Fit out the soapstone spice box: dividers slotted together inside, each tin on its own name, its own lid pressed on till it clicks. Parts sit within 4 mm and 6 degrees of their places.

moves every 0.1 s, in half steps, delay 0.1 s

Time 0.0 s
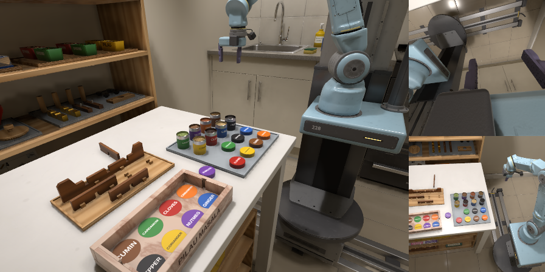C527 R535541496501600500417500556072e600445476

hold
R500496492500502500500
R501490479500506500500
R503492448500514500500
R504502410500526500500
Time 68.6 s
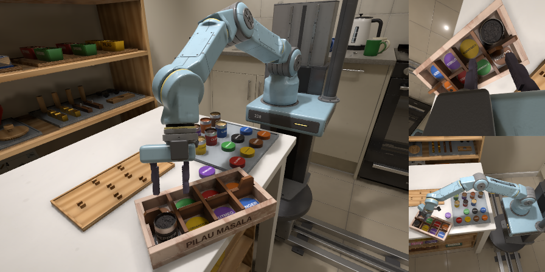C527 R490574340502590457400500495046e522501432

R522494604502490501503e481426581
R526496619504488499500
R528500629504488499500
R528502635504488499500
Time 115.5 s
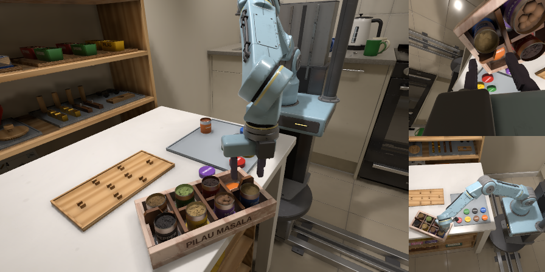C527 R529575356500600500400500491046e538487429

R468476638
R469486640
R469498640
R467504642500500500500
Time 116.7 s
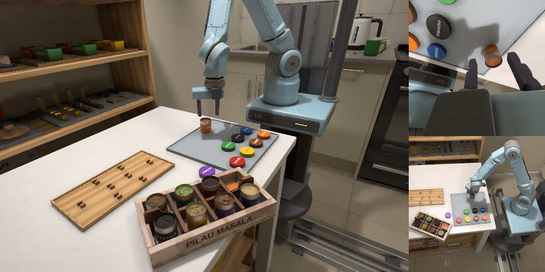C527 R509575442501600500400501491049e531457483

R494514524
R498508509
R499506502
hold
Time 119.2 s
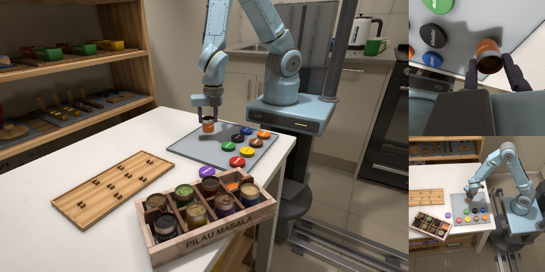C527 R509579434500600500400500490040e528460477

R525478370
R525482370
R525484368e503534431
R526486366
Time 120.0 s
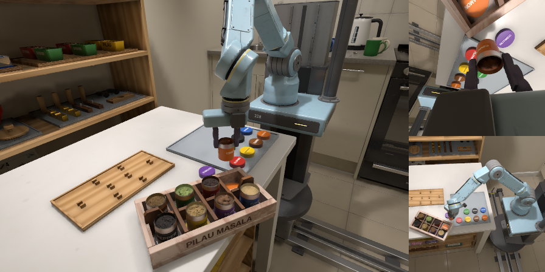C527 R520573377500600500400500490040e533474446

R513508427
R508510457
R503508479
R500506492
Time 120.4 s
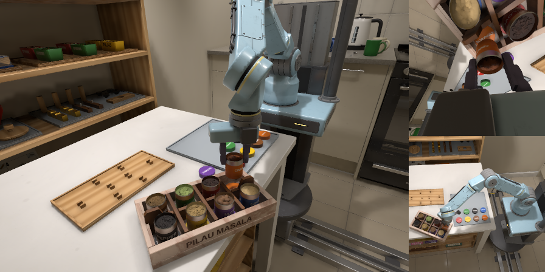C527 R523575363500600500400500490040e535483434

R500502500
R502502500
hold
hold
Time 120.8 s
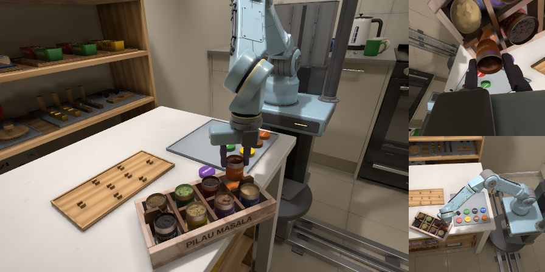C527 R523575363500600500400500490040e535484433

hold
R500518502
R502534501502500500500
R502544501
R502542500
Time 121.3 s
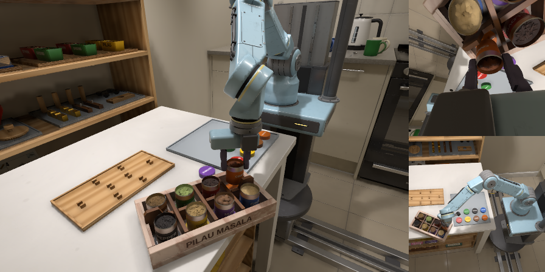C527 R524579363500600501400500490040e535486432

R500532500
R500518500500500500510
R498506500500500500506
hold
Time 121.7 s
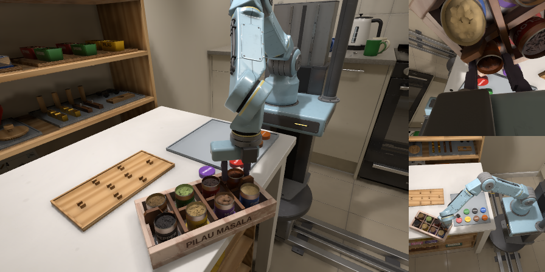C527 R524585363500600501400500490042e534489430

hold
hold
hold
R502482501
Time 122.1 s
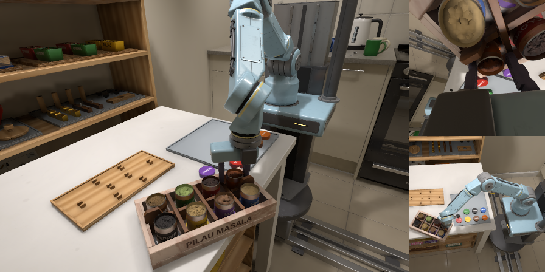C527 R524586363500600501400500490046e534490430

R503462505500502500500
R505450519498514499500
R505454536494530500500
R507470562486552501500
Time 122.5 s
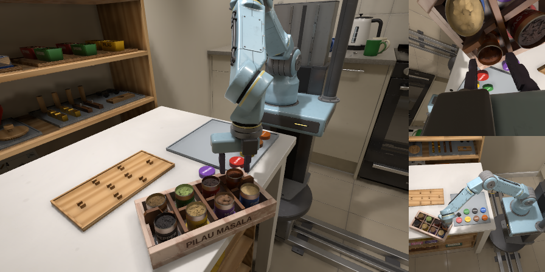C527 R524579365501600500400501495046e535485433

R510490582480568503507e548416552
R509502593479576505500e570420540
R509508593480578509500
R504516592484574512500
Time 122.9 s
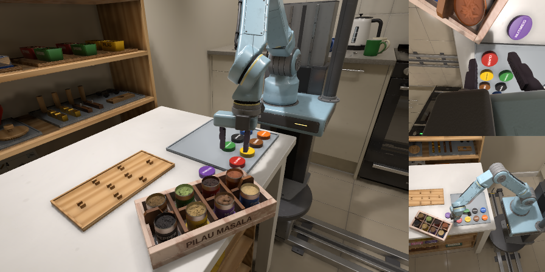C527 R526576379497599489406500534050e545468443

R507518585487568514500
R507518577489562513500
R504520573491558513500
R504522575493560514500
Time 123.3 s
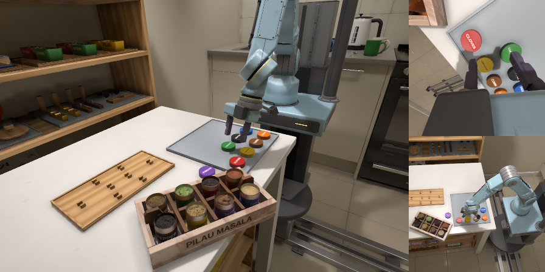C527 R527579398480597483437500578053e562461444

R506522575496558516500
R505520571496554516500
R502516559497546513500
R503514545500536510500
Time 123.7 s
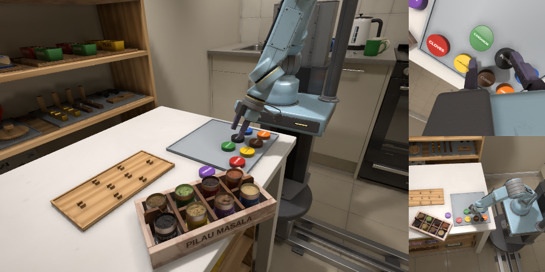C527 R528584416462592492481501598053e580464436

R502510524501520506500
R500504510
R499502504500502502500
hold
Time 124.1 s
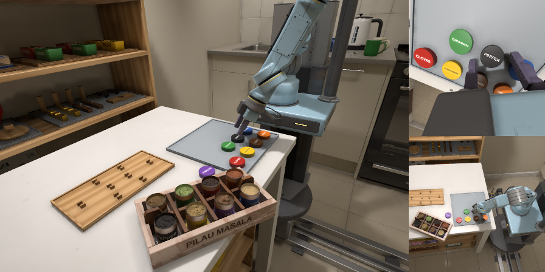C527 R528586423457590498498501600053e587467432

hold
R500500500
hold
hold
R500512500502502500500
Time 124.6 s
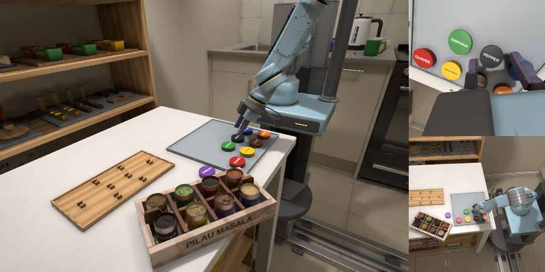C527 R528586423456590499499501600053e588468431

R499524502
R499532502
R499532502
R500524502
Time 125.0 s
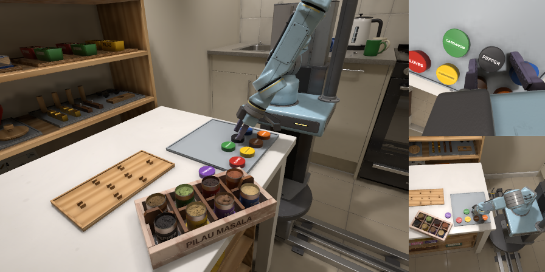C527 R528591423457590500499500600053e587471428

R499512504500500500460
R501502504500500500460
R500500500500500500460
R502500500500500500460
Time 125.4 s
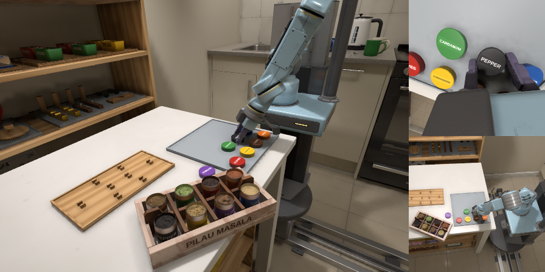C527 R528593424456590500500500600046e585474425

R500500500500500500490
R500500500500500500490
R500500500500500500490
R500498500
R500492498
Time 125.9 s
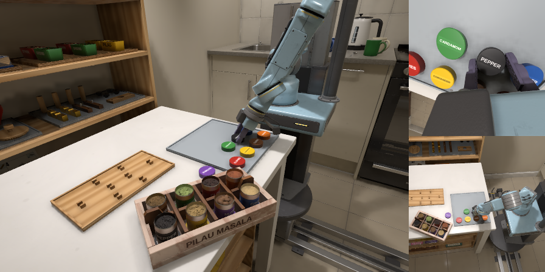C527 R528593424456590500500500600046e585474425

R499478496500498500500
R495464489500494500500
R482446459500480500500
R468436428500466500500
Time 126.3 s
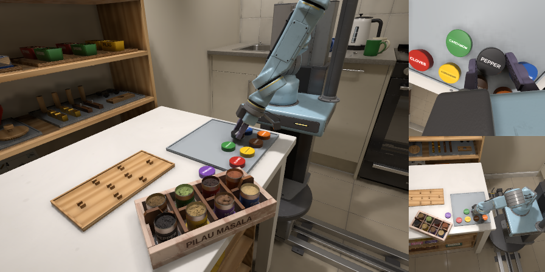C527 R527587422457590498496500600046e586470429

R455440400500452500500
R448454381500442500500
R446468375500440502500
R449474377500440500500e406510511
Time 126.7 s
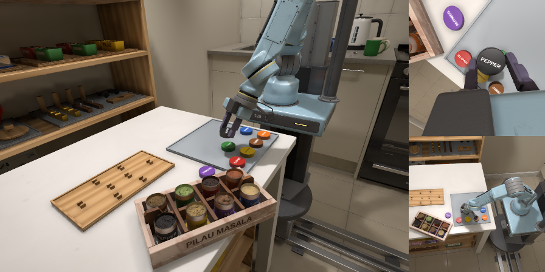C527 R517576398460590483458499591046e576463437

R449484379500440500500
R449490379498440500500
R451494378498440499500
R452496380498442499500
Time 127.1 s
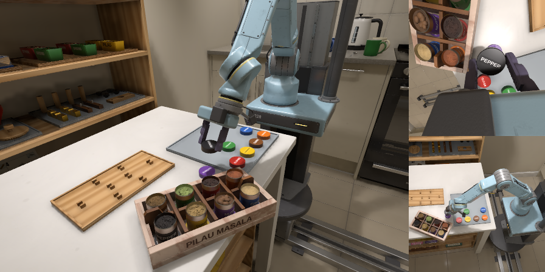C527 R507572372471590468423499564046e555468438

R452500388498444500500
R459504403498452500500
R463506410500456498500
R470508421500462498500
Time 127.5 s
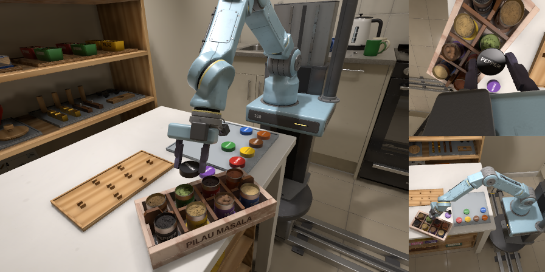C527 R497572349486590459404499529046e532483436

R474510436498468499500
R481510447498474500500
R479512450500474500500
R484514451500476500500
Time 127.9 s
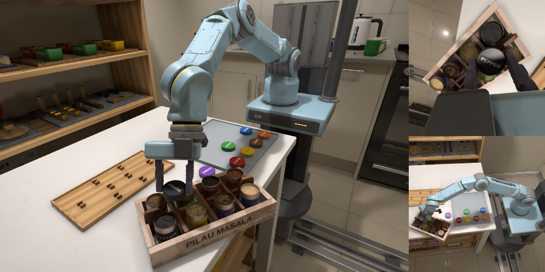C527 R491573335497590457400499505046e524502430

R484514461500482500500
R490512469498486500500
R494510483498492500500
R499506494500496500500
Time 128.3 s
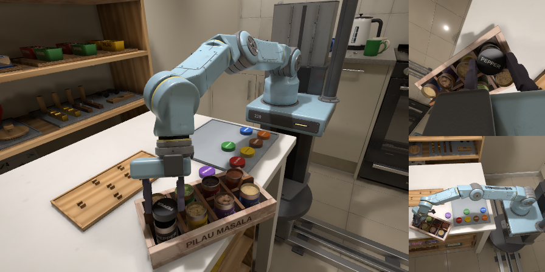C527 R488576327503590457400499492046e524521422

R500504498
R500504498
hold
R500500500
